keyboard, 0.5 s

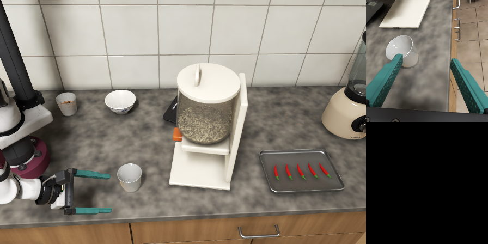R -183 715 483, 75 57 34, 15 36 -92, 80. Camera 808, 2 68 73, 100 -3 0

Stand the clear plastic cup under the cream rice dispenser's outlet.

> a17 f15 w33 k9 q19 l22
